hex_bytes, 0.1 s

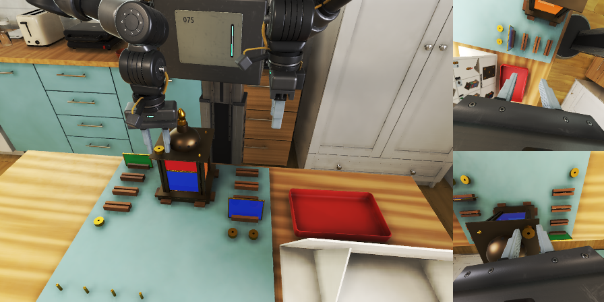R -169 418 531, 0 100 0, -100 0 -8, 32. L 118 326 533, 0 100 0, 10 0 100, 46. Base. Camera 610, 0 63 78, 100 -1 0

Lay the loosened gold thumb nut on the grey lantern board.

7FB8028028007FF80BB4E80080080080080080095D800800800
